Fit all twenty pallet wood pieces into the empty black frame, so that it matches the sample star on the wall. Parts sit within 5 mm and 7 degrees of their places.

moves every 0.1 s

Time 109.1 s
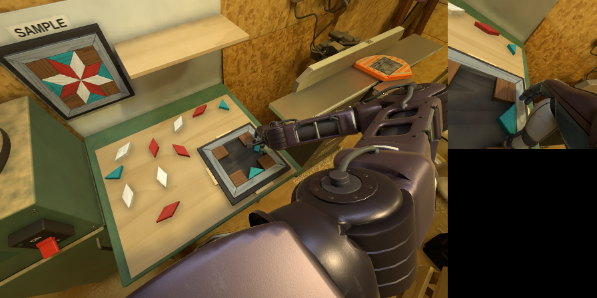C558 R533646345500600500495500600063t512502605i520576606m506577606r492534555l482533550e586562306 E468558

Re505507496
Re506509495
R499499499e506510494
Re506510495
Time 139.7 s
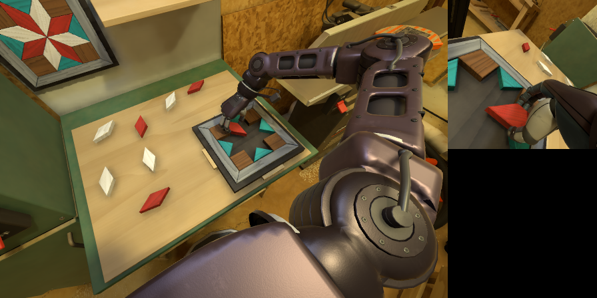C558 R506619344501600501415501448033t512515604i521560605m505560605r492535547l482535542e571549320 E468558

R497500501
hold
R499500499500500500500t503517497r499501500
hold
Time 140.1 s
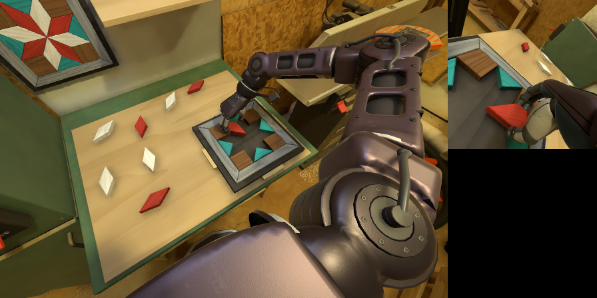C558 R505619344500600501415501448033t513515604i521560605m505560605r492535547l482535542e571549321 E468558

hold
Rt500509499i499496499m500496499
R499499500t499500500i500499500m500501500r501500500
R499497500t499498500i500502500m500503500
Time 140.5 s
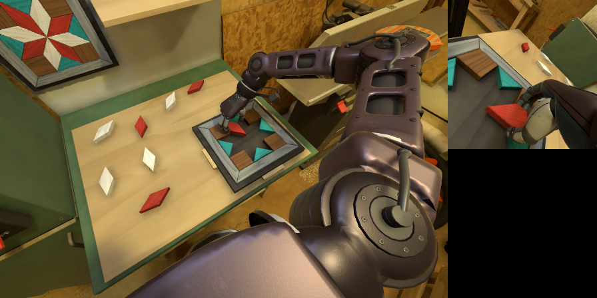C558 R505619344500600500415501448035t513513605i521560605m505561605r492536547l482535542e571549321 E468558

R499495500t499497500i500504500m500505500
R500491499t500494500i500509500m500508500r500499501l500500501
R500488499t500496500r499500503l501497503
R497486500500501500500t500499500r499499503l500499503
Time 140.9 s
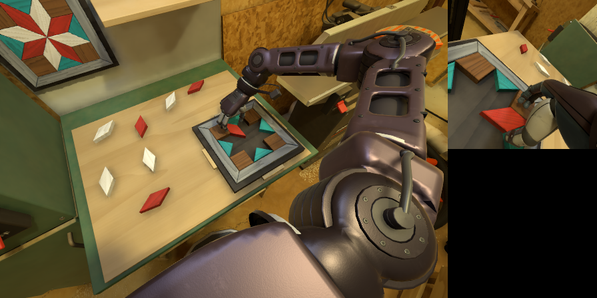C558 R505615344500600501415501448048t513508605i521569605m506568605r492535549l482534544e571548320 E468558

R493487503500503500500i499501500r500499505l500499505
R483491509500509500500r500500503
R473494516500514500500r500500503l501499503
R459496525500521500500l501499502e472494515
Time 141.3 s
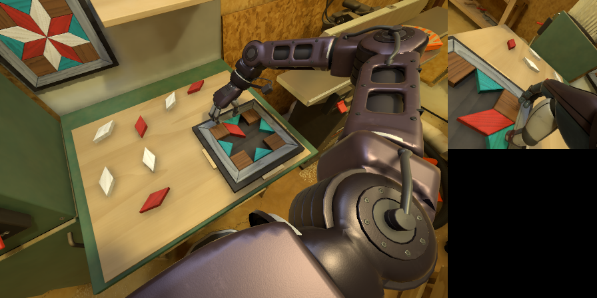C558 R498612349501600500408501460048t513509605i520569605m505569605r492535553l482533549e568547322 E468558

R449498531500527500500r500500502l500500501e463492518
R443499535500531500500l500500501
R442500535501531500500r500500501
R443500535501531501500r500499501
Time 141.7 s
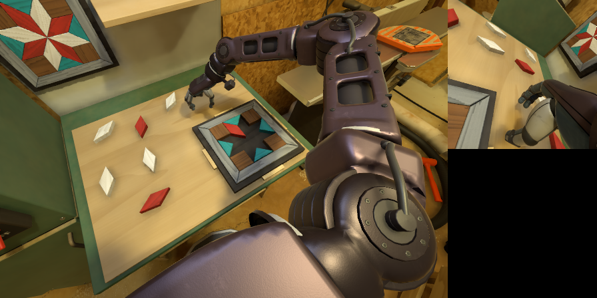C558 R479612361501600499400501494048t513509605i520569605m505569605r492535555l482533550e552544329 E468558

R443499535501531501500
R443499535501532501500
R444500534502530500500
R452504529502526500500e443505499
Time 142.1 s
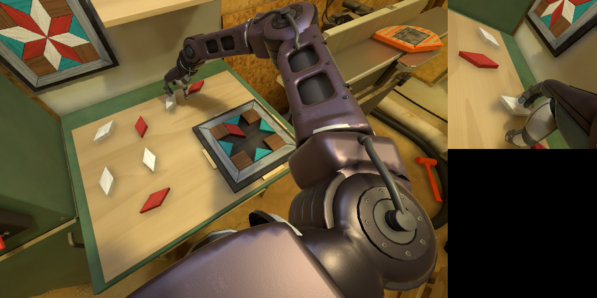C558 R455612376500600499408501539048t513509605i520569605m505569605r492534555l482533550e529543332 E468558

R464510521501519500500
R478515513501512501500
R488516507501507501500
R496511503
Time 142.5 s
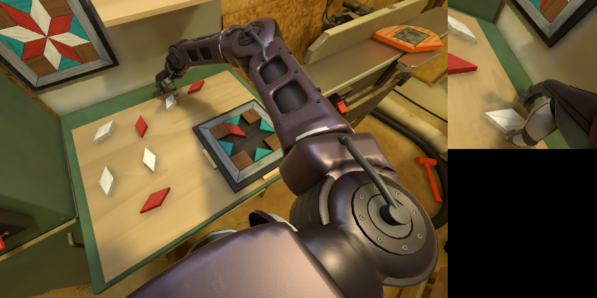C558 R447618381499600499415500553048t513509605i520569605m505569605r492534555l482533550e515548331 E468558

hold
R500500499
hold
hold
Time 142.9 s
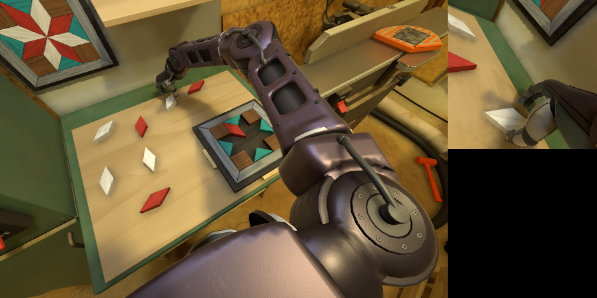C558 R447618381499600500415500553048t513509605i520569605m505569605r492534555l482533550e515549331 E468558

R500506499501500499500t500505500i500495500m500495500
R501512499501501499500
R501514499t500505500i500495500m500495500
R501510499t500504500i500495500m500495500
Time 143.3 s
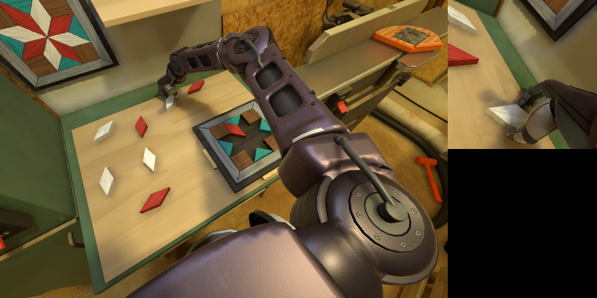C558 R447623381500600500415500553037t513514605i520564605m505564605r492534555l482533550e514551331 E468558

R500506499t500504500i500495500m500495500
Rt500499500i500498500m499500500
Rt500506499m500498499
Rt501513497i500496499m500496498r500500498l500500498
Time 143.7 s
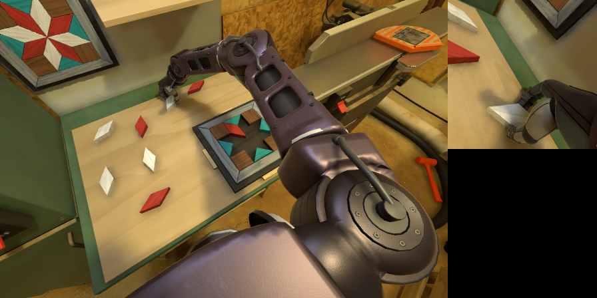C558 R447624381500600500415500553035t513515605i520562605m505562605r492534555l482533550e514553331 E468558

Rt501518496i499493499m500493498l501500498
Rt501516497r500500497
Rt501516497i499491498m500491498l501500498
Rr500500498
Rr500500498l500500498
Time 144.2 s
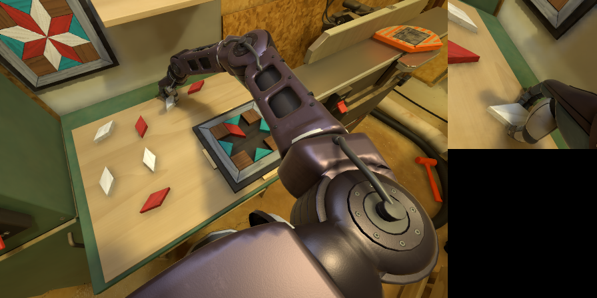C558 R447624381500600500415500553033t513516604i520561605m506561605r492534552l483533547e514553330 E468558

R500498499
R500492499r500500498l500500498
R500484499
R500479498m499492498r500500498l500501498
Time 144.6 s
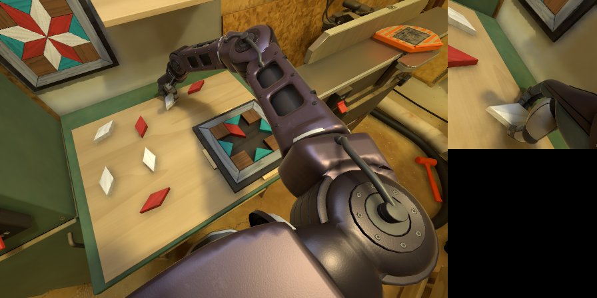C558 R447620381500600500416500554033t513516604i520561605m506561605r492533550l482533545e514551331 E468558

R500478498
R502481497
R506483496500499500500r500501499l500501499
R515487491500497500500e523489503
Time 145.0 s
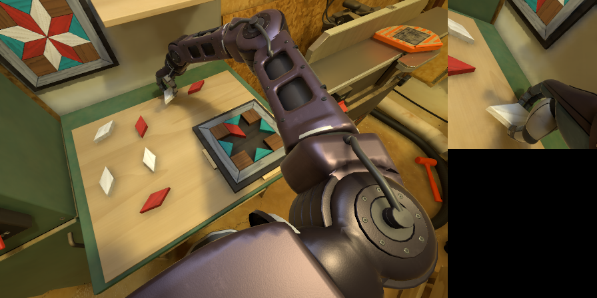C558 R449613380500600500415500553033t513516604i520561605m505561605r492534548l482534543e517545331 E468558

R526491486500496500500e537491503
R539495480500495500500e550492502
R549497475500493500500r499501499l500501500e560496499
R554498472500492499500e564498494
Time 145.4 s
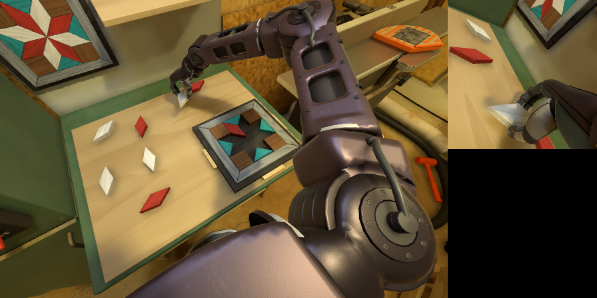C558 R465612373500600501411500546033t513516604i520561605m505561605r492535547l482535543e535542332 E468558

R556499472500492499500e562498489
R555500472499492500500e562505484
R555500472499492500500e562510479
R556500471499492499500
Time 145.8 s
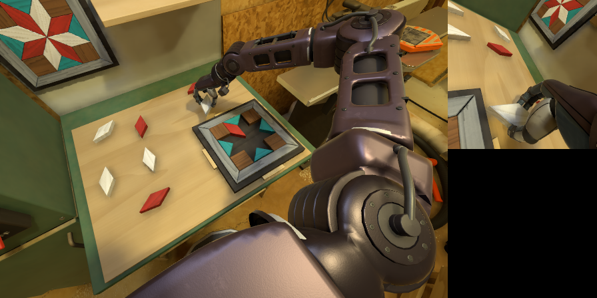C558 R486611362500600501407499537033t513516604i520561605m505561605r491535547l482535543e559542326 E468558

R556500471499492499500
R555499472499492500500
R554500473499492500500
R545503478499494499500
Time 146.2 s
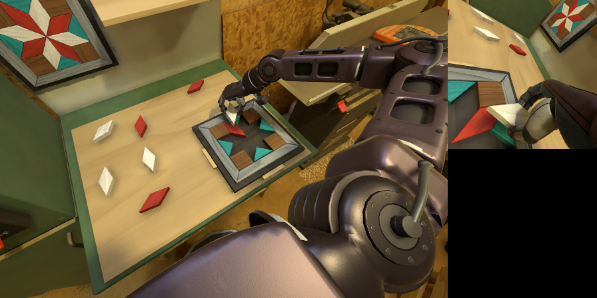C558 R507611352500600501404500527033t513516604i520561605m505561605r491535547l482535543e580547314 E468558

R534508483499495499500
R521511489
R512511493500498500500
R505507497
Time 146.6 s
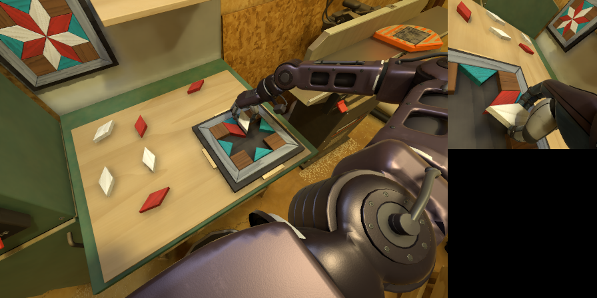C558 R515615348500600501403500523033t513516604i520561605m505561605r491535547l482535543e587549306 E468558

hold
hold
hold
R498502501499499499500
R498503502
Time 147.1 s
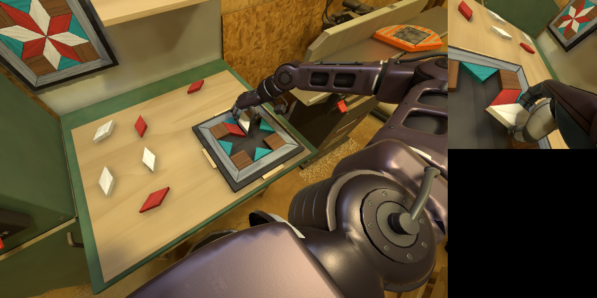C558 R515616349501600500403501523033t513516604i520561605m505561605r491535547l482535543e587550307 E468558

R498504501499499500500
R499504500
R499504499
R499504499
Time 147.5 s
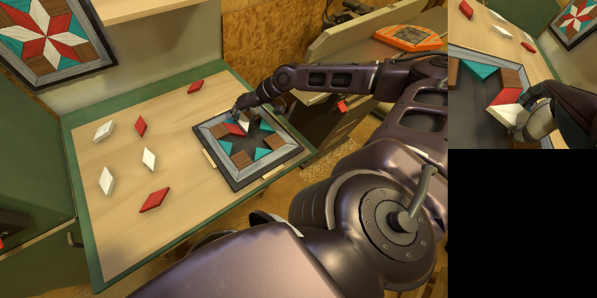C558 R515617349500600499402500522033t513516604i520561605m505561605r491535547l482535543e586550308 E468558

R499503500
R499503501
hold
R499501500
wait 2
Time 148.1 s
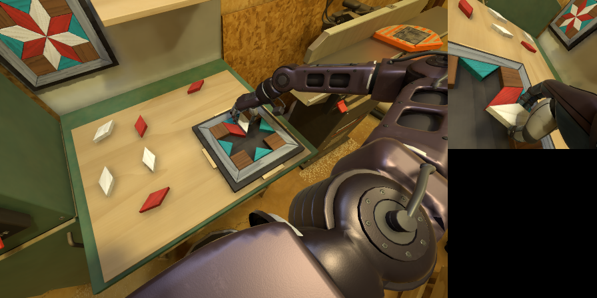C558 R515618350500600500402500522033t513516604i520561605m505561605r491535547l482535543e586550308 E468558

R499500500t501509499i500496500m500496499
R499499500t500501500i500500501m500499500
R499498500t500498500i500502500m500502500
R499496500t500496500i500504500m500504500
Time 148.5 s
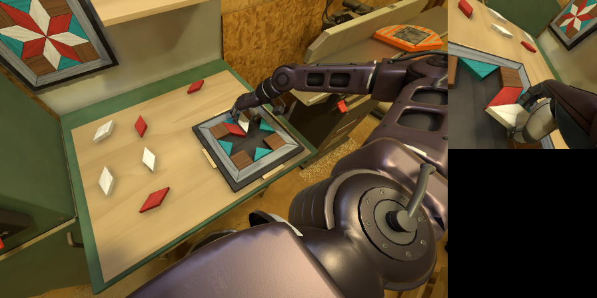C558 R515618350500600499402500522037t513513605i520563606m505563605r491535547l482535543e586550308 E468558

R499491499t500494500i500507500m500508500r500500501l500500501
R499487499i500506500r501498503l501498504
R496486499t500498500m500504500r500499505l500499503
R492488500l501498504
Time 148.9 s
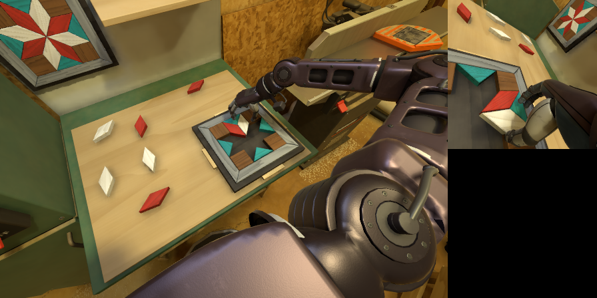C558 R514613350500600500402500522048t513509605i520569605m505569605r492534551l482534546e586549308 E468558

R481491500r500500502l500499503
R470494500500499500500r500500502e482492516
R454496500e471488526
R443498500501499500500r500500502l501500501e460487532
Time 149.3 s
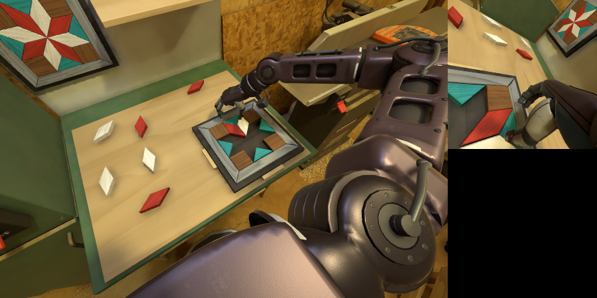C558 R501612350500600499402500521048t513509605i520569605m505570605r492534553l482533549e580547314 E468558

R438500500501499500500r500500502
R437500499500498500500
R437500499
R436499499
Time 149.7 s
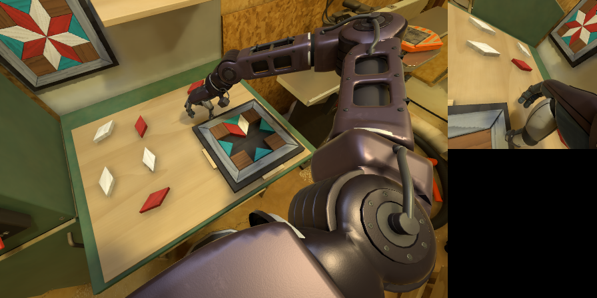C558 R476612350501600499402501519048t513509605i520569605m505570605r492534555l482533550e560543326 E468558

R436499500501499500500e442495518
R436499499e440498514
R437499500501499501500e442500509
R436500499501499501500e440505505
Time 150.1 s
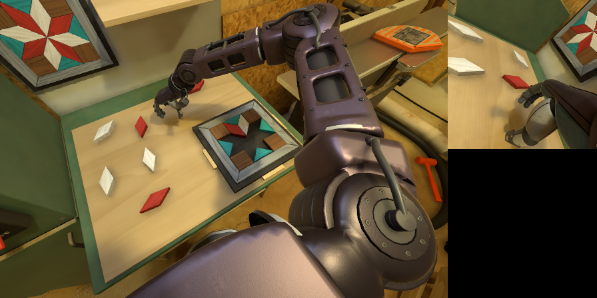C558 R452612350501600499402501518048t513509605i520569605m505570605r492534555l482533550e537543332 E468558

R437500500501498501500e442507500
R438500500
R449505500
R462511500
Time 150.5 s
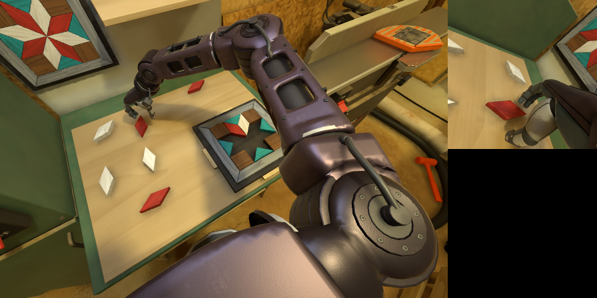C558 R430613350501600500401501516048t513509605i520569605m505570605r492534555l482533550e515546331 E468558

R477515500
R487516500501499500500
R495511500
hold
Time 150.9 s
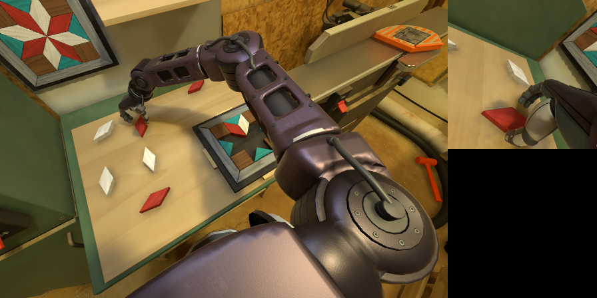C558 R425618350501600500401501515048t513509605i520569605m505570605r492534555l482533550e508552329 E468558

hold
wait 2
R501505499500500501500t500505500i500495500m500495500
R502510499
R501512498500501501500t500505500i500495500m500495500
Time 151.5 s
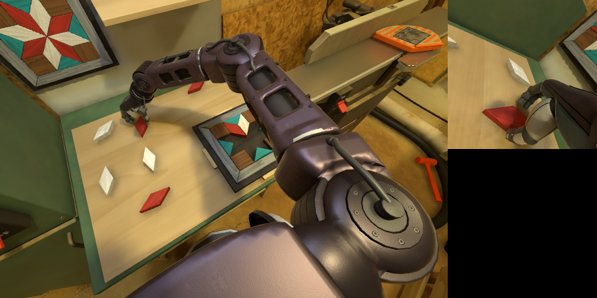C558 R425620350500600500401500515041t513512605i520566605m505566605r492534555l482533550e508554329 E468558

R500510499t500504500i500495500m500495500
R500506499t500504500i500495500m500495500
R500503499t500499500i500497500m500495500
Rt500505499m500499499
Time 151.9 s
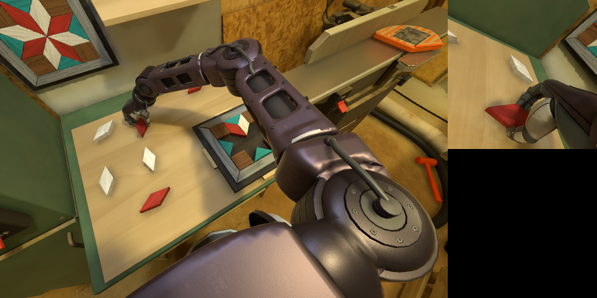C558 R425623350499600500401499516035t513514605i520561606m505561606r492534555l482533550e508555329 E468558

Rt501512498i500496499m500497499r500500498l500500499
Rt501519496i499493498m500495498l500500498
Rm500493498r500500497
Rt501517496i499491498m500492498l501500498
Rr500500498l501500498
Rr500500498
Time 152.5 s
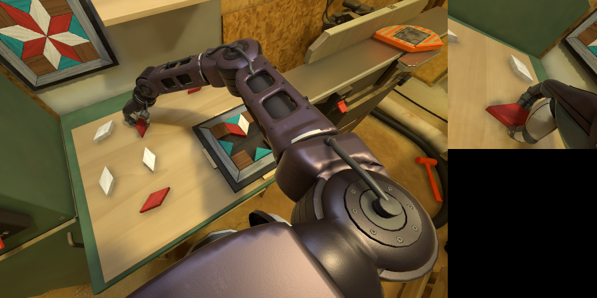C558 R425623350499600500401499516033t513516604i520561605m505561605r492534551l483533546e508555329 E468558

R500498499r500500498l500500498
R500492499
R500484499r500500498l500500498e503488501
R500480499e503484501
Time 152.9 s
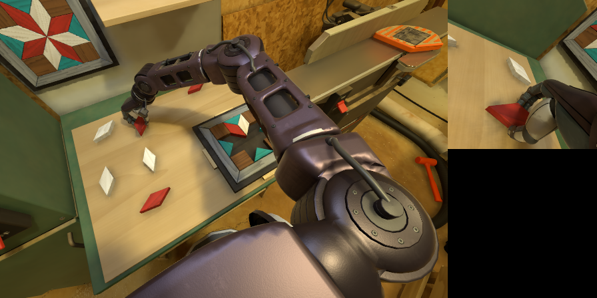C558 R425620350499600500401499516033t513516604i520561605m505562605r492533549l482533544e508554329 E468558

R500479499
R503482499
R508483499500502500500r500501499l500501499
R520487498500505500500
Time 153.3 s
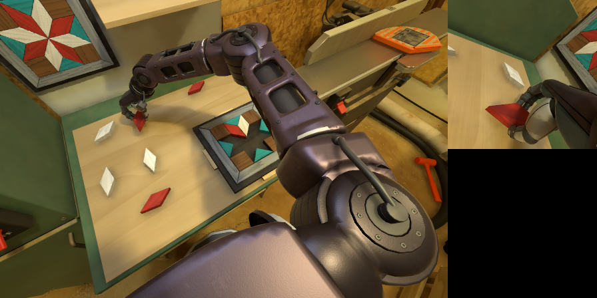C558 R428614350499600500402499518033t513516604i520561605m505562605r492534548l482534543e511549330 E468558

R532491497500508500500
R549495497500512500500
R562498496499515500500e552477503
R569499496499517500500t502517497r500501499l500501500
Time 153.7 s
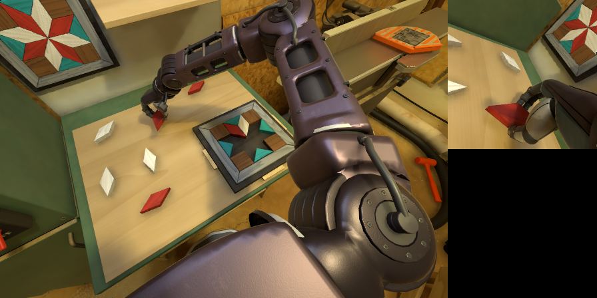C558 R447612350499600500406499534033t513516604i520561605m505562605r492534548l482534543e526540332 E468558

R570500495499517499500
R570500495499517499500
R570501496499517499500e572514484
R569500496500518499500
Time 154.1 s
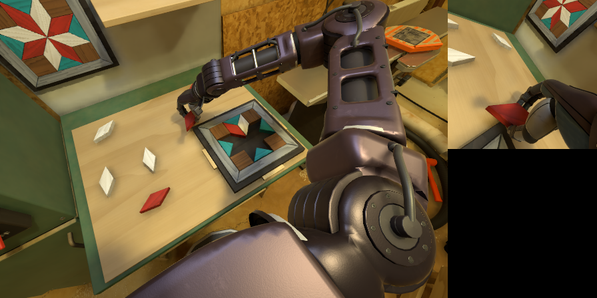C558 R475612348499600500416499555033t513516605i520561605m505561605r492535547l482535543e553540328 E468558

R570501496500518499500
R570500496500518499500
R570501497499517499500
R570500497500517499500
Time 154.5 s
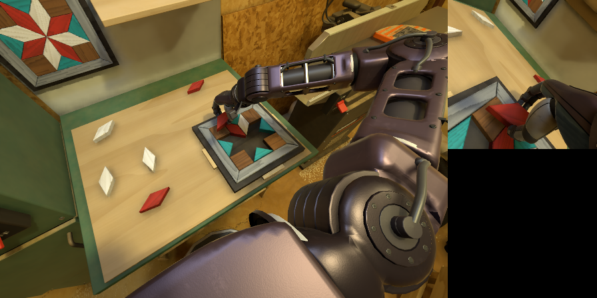C558 R498611347498600500430499571033t513516605i520561605m505561605r492535547l482535543e578546316 E468558

R569501497500517499500
R558504497500515499500
R543508498499511499500
R527511499499507499500
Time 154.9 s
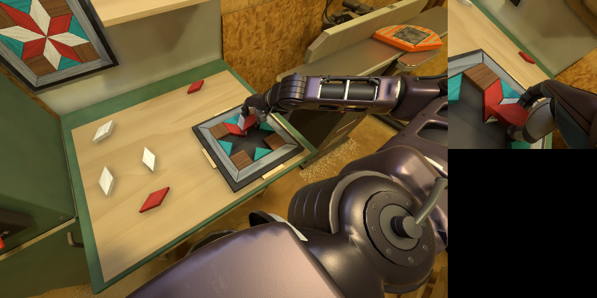C558 R522613346498600500446499584033t513516605i520561605m505561605r492535547l482535543e593552299 E468558

R515511500
R506508500500501499500
hold
hold
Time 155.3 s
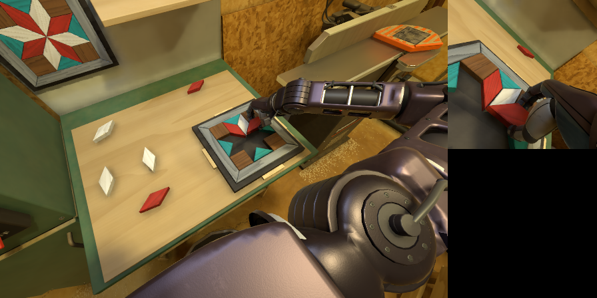C558 R525616346499600500447500585033t513516605i520561605m505561605r492535547l482535543e595552296 E468558

hold
R499499501500500499500
R499500502
R499501502501500499500
R499503501
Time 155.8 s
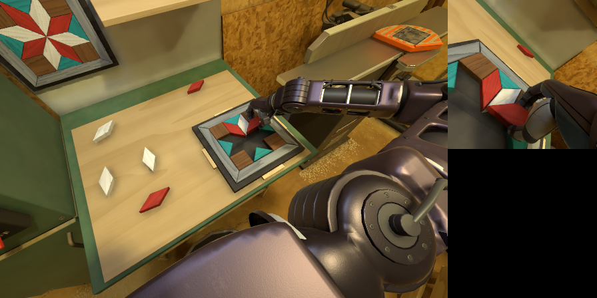C558 R525616347500600500447500585033t513516605i520561605m505561605r492535547l482535543e595552297 E468558

R499504500
R499504500
R500504500
R500504500
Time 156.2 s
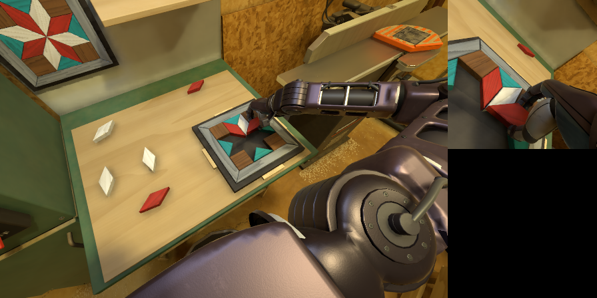C558 R525618347500600501447500585033t513516605i520561605m505561605r492535547l482535543e594552298 E468558

R500503500
R500501500
hold
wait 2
Rt500509498i500495499m500496499
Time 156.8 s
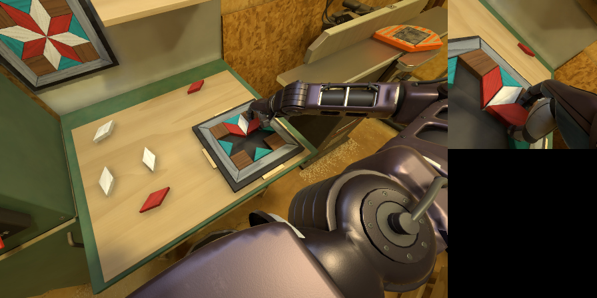C558 R525618347500600501447499585033t513516605i520561605m505561605r492535547l482535543e594552298 E468558

R500499500t499500500i500499500m500499500
R499498500t500498500i500502500m500502500
R499495500t500496500i500505500m500504500
R499491500t500494500i500508500m500508500r500500501l500500501
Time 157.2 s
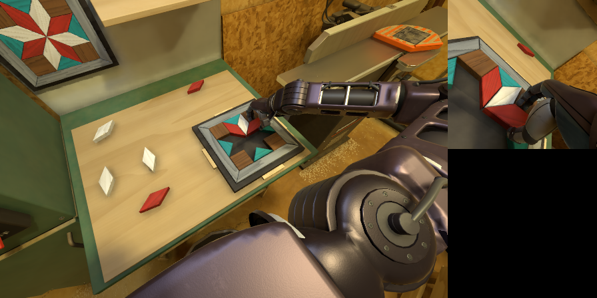C558 R525617347500600500447500585040t513512605i520565605m506565605r492535547l482535543e594552297 E468558

R499488499500499500500t500495500m500506500r500499505l500499503
R496487498500498500500t500498500r500499504l500499502
R492488497500496500500l501499504
R482490494500490500500r500500502l500500503
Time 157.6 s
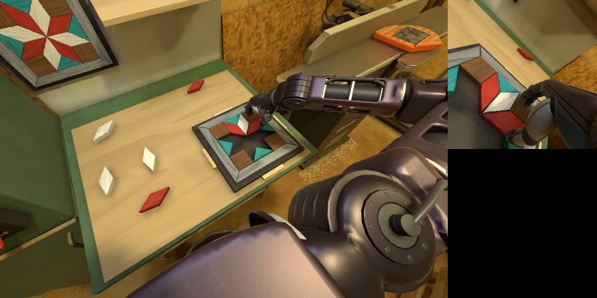C558 R524613347500600500444500583048t513509605i520570605m506569605r492534551l482534547e595552297 E468558

R472494489500482500500
R457497484500473500500r500500502l500500501
R446499480500466500500l500500501
R440499477500463500500r500500503l501499502
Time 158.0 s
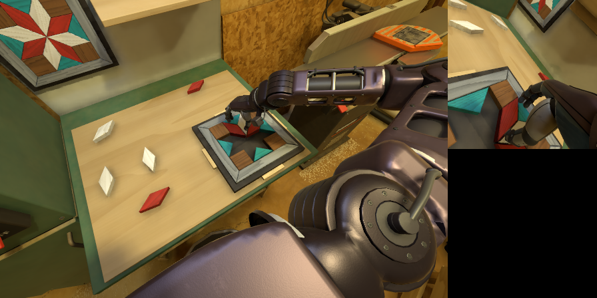C558 R507611340500600501418500557048t513509605i520570605m506569605r492534554l482534549e589550305 E468558

R439500476499462500500e459488539
R439499476499462500500e452485540
R439500477500462500500
R440500477500462501500
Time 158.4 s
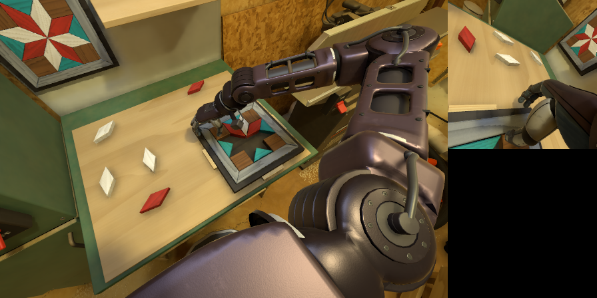C558 R484612331501600500400501509048t513509605i520570605m506569605r492534556l482533550e571546321 E468558

R439500477499462501500
R439499477500462500500
R439500476500462500500
R440500476500462501500
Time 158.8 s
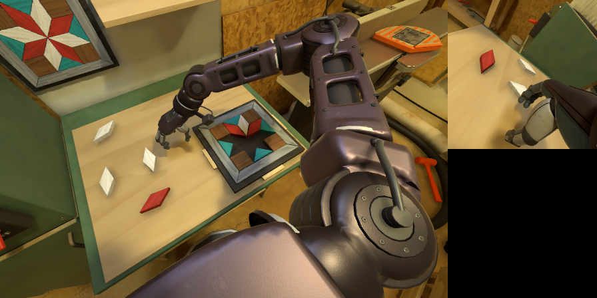C558 R460612322501600500409501459048t513509605i520570605m506569605r492534556l482533550e546546331 E468558

R442500476499463501500e429516507
R452505480499469501500
R463510484500476501500
R478515490500485501500
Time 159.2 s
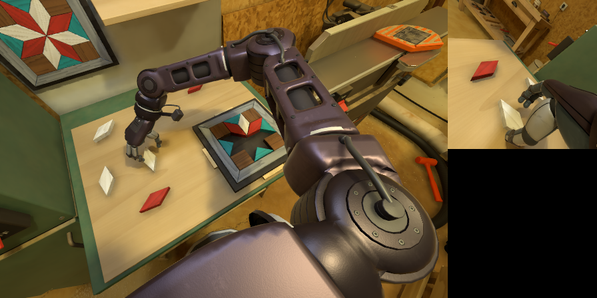C558 R443614315500600499432500427048t513509605i520570605m506569605r492534556l482533550e522552332 E468558

R488516494501492501500
R495511498
hold
hold
hold
